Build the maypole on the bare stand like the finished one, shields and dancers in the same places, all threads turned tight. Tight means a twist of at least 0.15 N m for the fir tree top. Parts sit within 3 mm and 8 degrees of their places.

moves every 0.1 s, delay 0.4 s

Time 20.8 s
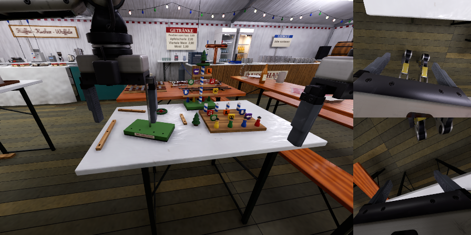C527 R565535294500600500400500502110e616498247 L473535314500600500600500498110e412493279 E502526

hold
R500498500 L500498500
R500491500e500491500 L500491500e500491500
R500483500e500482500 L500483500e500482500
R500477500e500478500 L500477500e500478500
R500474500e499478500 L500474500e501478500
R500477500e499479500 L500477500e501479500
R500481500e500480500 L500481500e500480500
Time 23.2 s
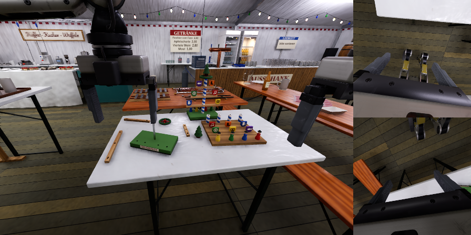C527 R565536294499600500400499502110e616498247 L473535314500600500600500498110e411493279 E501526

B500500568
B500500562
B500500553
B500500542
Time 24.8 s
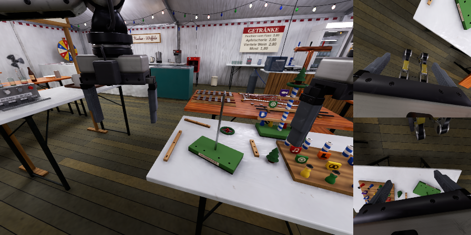C527 R565536294500600500400500502110e616499247 L473535314500600500600500498110e412493279 E502526

B533500504
B520500503
hold
hold
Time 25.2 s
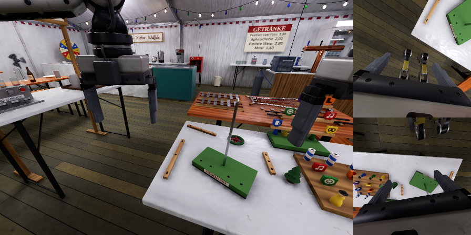C527 R565536294499600500400499502110e616498246 L473535314500600500600500498110e411493278 E502526

hold
hold
hold
hold
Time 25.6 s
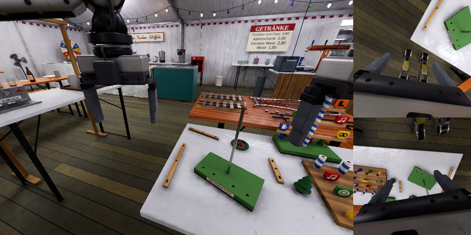C527 R565536294500600500400500502110e616499247 L473535314500600500600500498110e411493279 E502526

hold
E490505
E465517
E433532
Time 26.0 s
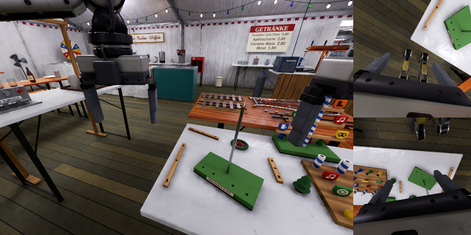C527 R565536294500600500400500502110e616499247 L473535314500600500600500498110e411493279 E502526

E404546
E388553
E390552
E411542
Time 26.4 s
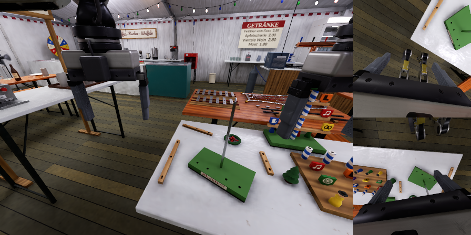C530 R556534302500600500401500490110e613497261 L462534310500600500599500510110e406492267 E494530

E445527
hold
hold
hold
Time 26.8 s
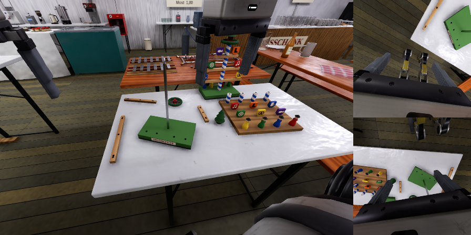C543 R517529321500600500416500446110e586492309 L429529286500600500584500554110e398487222 E468542

hold
hold
hold
R500502506500503500500e499505504
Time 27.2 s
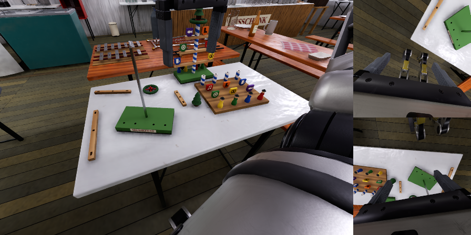C545 R508528322500600500421500439110e578491317 L424528279500600500579500561110e399486213 E462545

R501505513499507500500e499510508
R501510525498514500500
R501513535498520501500
R502516543497524501500
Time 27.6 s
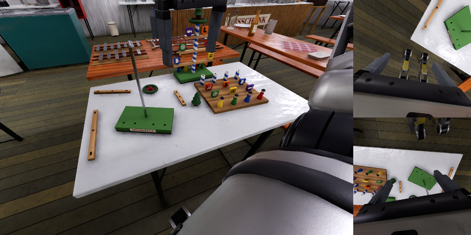C545 R508529323500600500420500440110e578492318 L424528279500600500579500561110e399486213 E462545

R504518547497527501460
R505519548497528501460
R506519548497528502460
R507519547497528502476
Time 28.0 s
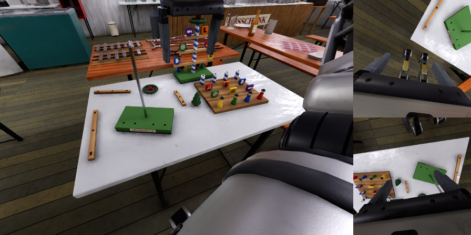C545 R509534338498600496406497465110e577497322 L424528279500600500579500561110e399486213 E462545

R509519546496529503500
R510518544496528504500
R512517543496528504500e495516509
R514517541496528505500
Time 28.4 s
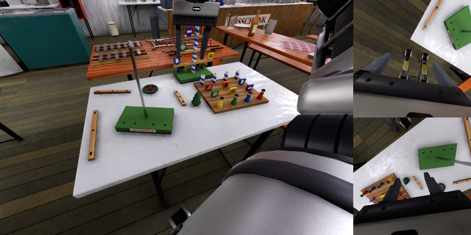C545 R512543359493599492400494508047e575501325 L424528279500600500579500561110e399486213 E462545

R516517539496528506500
R518516536496527506500
R521516534495527507500
R525515531495527509500
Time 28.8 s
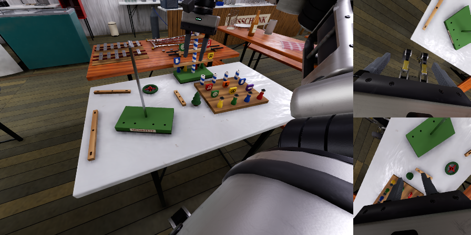C545 R517551378483598489414491550047e573507329 L424528279500600500579500561110e399486213 E462545

R529515528495526510500
R534513524495525512500
R538512519495524513500
R543511513496523514500
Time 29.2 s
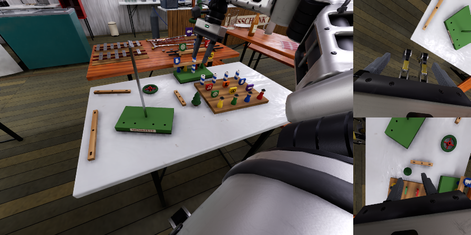C545 R527558393468594492443488581047e572513331 L424528279500600500579500561110e399486213 E462545

R546509507497523515500
R546508503497523515500
R543509500496524514500
R538511498496525512500
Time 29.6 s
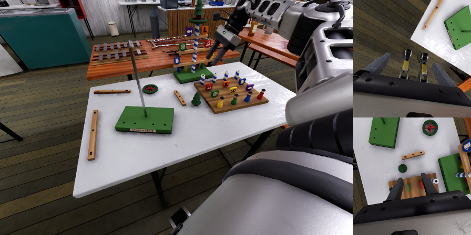C545 R544563402448586500480488597047e579520330 L424528279500600500579500561110e399486213 E462545

R532511496495526509500
R526511494494527507500
R522512493494527505500
R518514492494527503500e522523467
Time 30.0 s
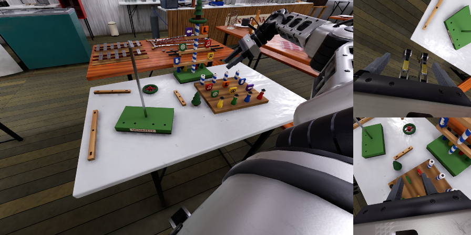C545 R563567402435573518519493598047e594528320 L424528279500600500579500561110e399486213 E462545

R514514491493527501500e517523470
R510514490492528500500e514514473
R507514489492528499500e512506475
R505515487492527498500e509503481
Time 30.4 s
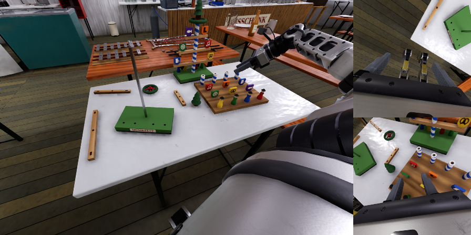C545 R573573399441571538558504582047e605537306 L424528279500600500579500561110e399486213 E462545

R503515486491527498500e506501487
R501515486490527497500
R499515485490527496500
R497515484490527496500
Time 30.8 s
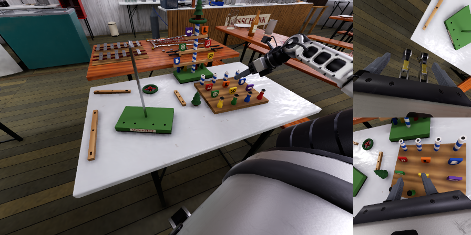C545 R577580394461577550586511550047e611542295 L424528279500600500579500561110e399486213 E462545

R495515483489527496500
R494515483489526495500
R493514483489524495500
R494511486491519497500
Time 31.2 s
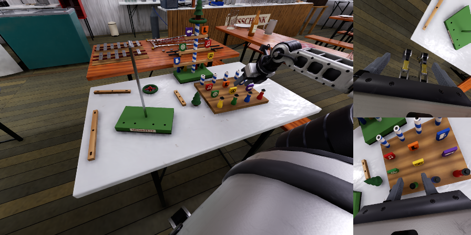C545 R576586387486586549599510510047e612539294 L424528279500600500579500561110e399486213 E462545

R495507490494514498500
R497504494496509499500
R498502497498504499500
hold
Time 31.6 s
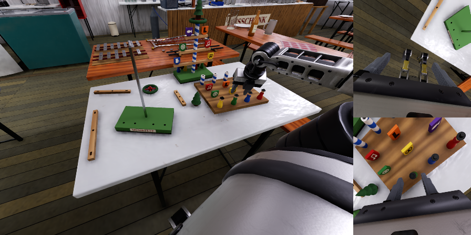C545 R574592380507593537597503474047e609536300 L424528279500600500579500561110e399486213 E462545

R500501499
hold
hold
hold
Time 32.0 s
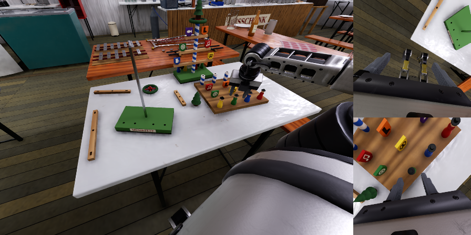C545 R572593378512594533594500466047e608535302 L424528279500600500579500561110e399486213 E462545

R501506502
R502514505
R504523508499501501500
R504528509
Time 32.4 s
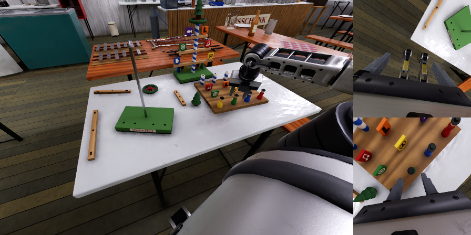C545 R573593378512594533594500466047e608535302 L424528279500600500579500561110e399486213 E462545

R503524508
R502517506
R501510503
R501505502
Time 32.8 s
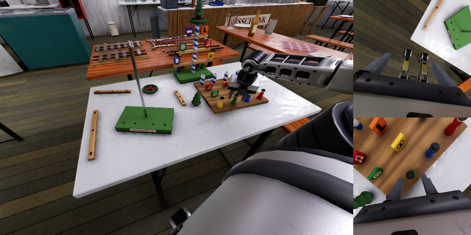C545 R574603381511594531594500465047e606534305 L424528279500600500579500561110e399486213 E462545

hold
hold
R500500500500500500460
R500500500500500500460
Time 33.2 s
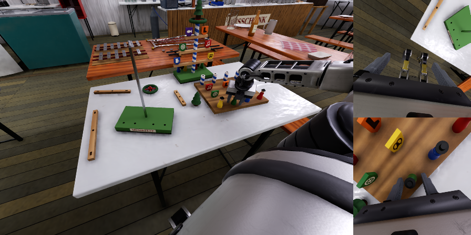C545 R575608383511594532594500465047e605534307 L424528279500600500579500561110e399486213 E462545

R500500500500500500467
hold
hold
hold
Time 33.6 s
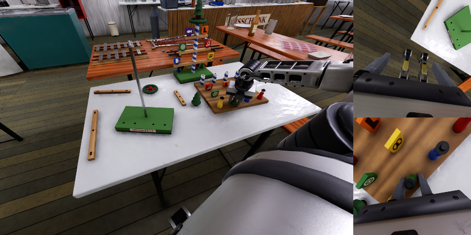C545 R575608383511594532594500465024e605534307 L424528279500600500579500561110e399486213 E462545

hold
hold
hold
hold
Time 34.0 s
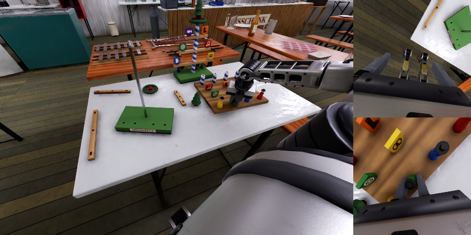C545 R575608383511594532594500465024e605534307 L424528279500600500579500561110e399486213 E462545

R500493500
R499485499e502503495
R497476497501500499500e504505493
R494470494
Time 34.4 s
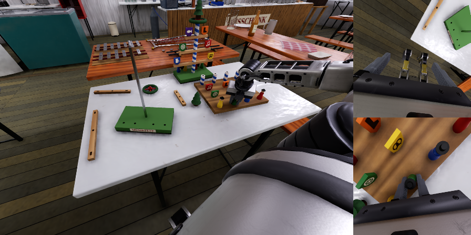C545 R575608383511594532594500465024e605534307 L424528279500600500579500561110e399486213 E462545

R488470488503500499500
R480473481505500498500
R473478477505499498500
R469483476504499499500
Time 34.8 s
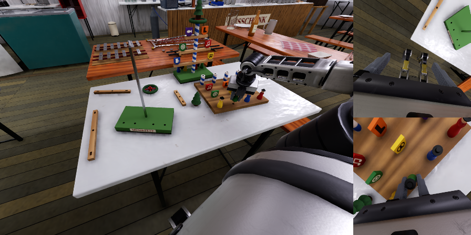C545 R573598382512594533594500466024e606535305 L424528279500600500579500561110e399486213 E462545

R463489476502498499500
R457494475501498499500
R454498475500498500500
R454501476499497500500
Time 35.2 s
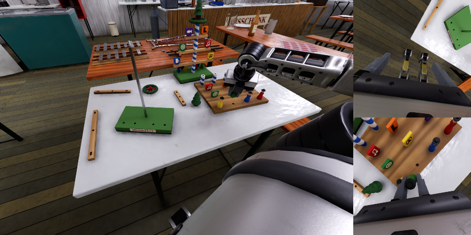C545 R562588372514591540594500466024e608536302 L424528279500600500579500561110e399486213 E462545

R454503476499497500500
R453504476499497501500
R453504477498497501500e466490531
R453505477498497501500e462488531
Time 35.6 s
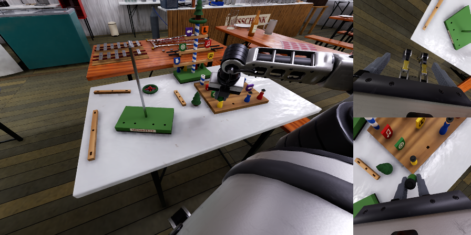C545 R543586361513590541595499470024e602533311 L424528279500600500579500561110e399486213 E462545

R453506478498497501500e457489530
R453506478498497500500e453492528
R452506479498496501500e450493524
R451507481498496501500
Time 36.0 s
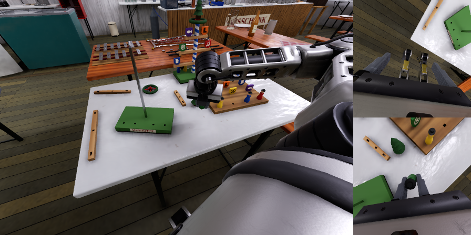C545 R522588350511591540597500474024e587528326 L424528279500600500579500561110e399486213 E462545

R451507483498495501500
R450506485498494501500
R449505488498493501500
R448505491499493501500e450499502
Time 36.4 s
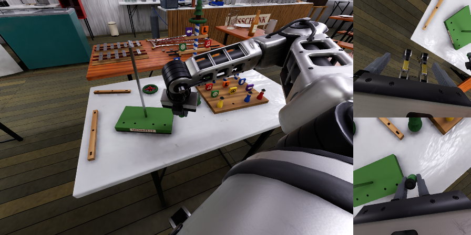C545 R500591341508592538598499479024e564526336 L424528279500600500579500561110e399486213 E462545

R448505495499492500500
R448504499499490500500
R449504503499489501500
R450504507499489501500
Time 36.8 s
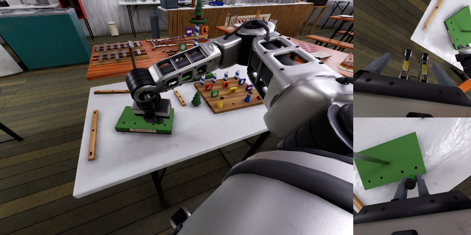C545 R478594336504593536599500489024e541526339 L424528279500600500579500561110e399486213 E462545

R457503511499489501500
R466502513500490501500
R476501511501493501500
R485500508501495500500
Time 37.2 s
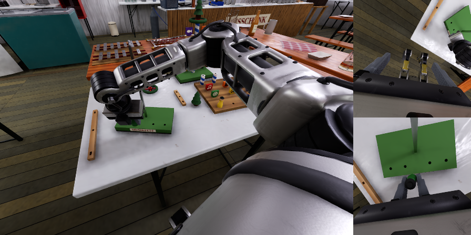C545 R455596337499594534600499505024e523528337 L424528279500600500579500561110e399486213 E462545

R492500506500497500500
R496500503
R498500501500499500500
hold
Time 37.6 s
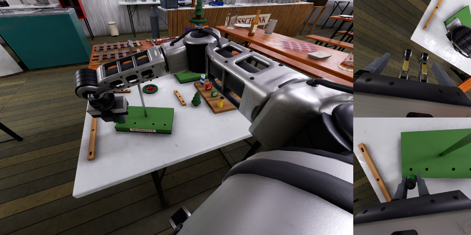C545 R443596341495594534599500516024e516529334 L424528279500600500579500561110e399486213 E462545

hold
hold
hold
hold
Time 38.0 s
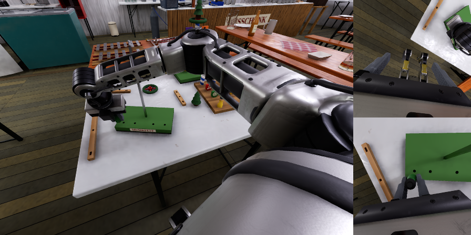C545 R442596342494594534598500518024e515530334 L424528279500600500579500561110e399486213 E462545

R502504505
R503508510499500500500
R503511512
R503511510499500501500
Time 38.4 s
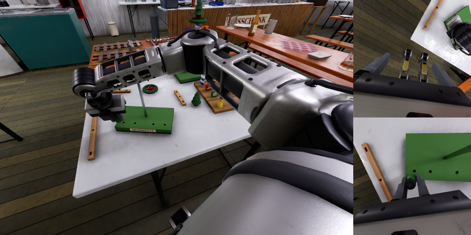C545 R442596342494594534598500518024e515530334 L424528279500600500579500561110e399486213 E462545

R501509506
R501507502
R500507500
R500508500
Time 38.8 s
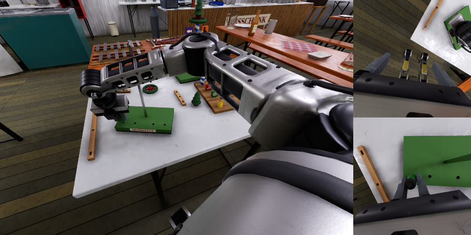C545 R443601346494594532598500518024e517532335 L424528279500600500579500561110e399486213 E462545

R500507500
R500504500
hold
hold
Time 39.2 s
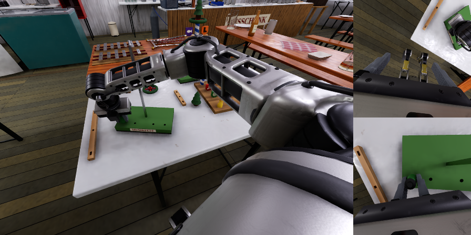C545 R443604347493594532598501518024e517534335 L424528279500600500579500561110e399486213 E462545

R501501500500500500511
hold
hold
hold
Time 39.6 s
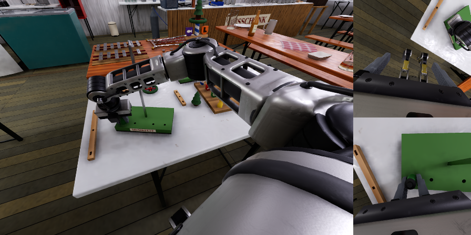C545 R443605347493594532598501518024e516534335 L424528279500600500579500561110e399486213 E462545

hold
hold
R500494498
R502486495
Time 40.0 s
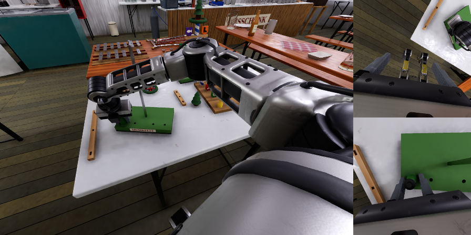C545 R443605347493594532598501518035e517534335 L424528279500600500579500561110e399486213 E462545

R504475491
R506467487500500500513e506480502
R513469482501499500500e511479503
R521477480e516483504
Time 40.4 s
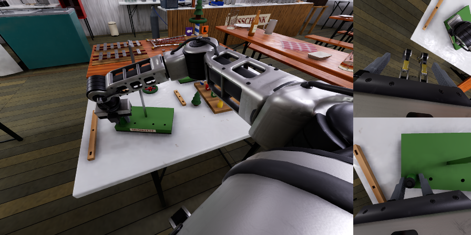C545 R444602345493594532598501518035e517533335 L424528279500600500579500561110e399486213 E462545

R527486482501499499500
R530491485501498500500
R538493492501498500500
R546494498501499500500
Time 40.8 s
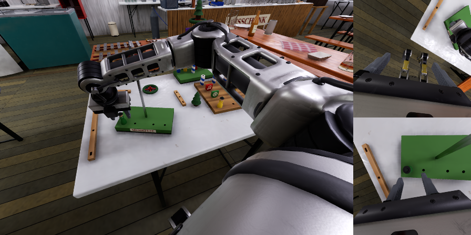C545 R450590338493594533598501519048e523525336 L424528279500600500579500561110e399486213 E462545

R551495504
R552496508501500499500
R552496510
R552497512501500500500
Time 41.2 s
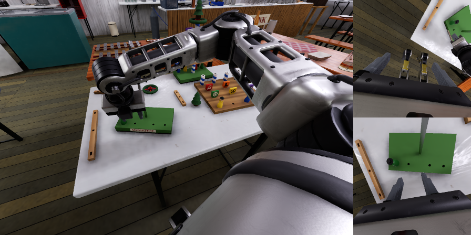C545 R466586334491593535598501521048e538522339 L424528279500600500579500561110e399486213 E462545

R552498513e560504483
R552498514
R552497515501501499500
R552498515
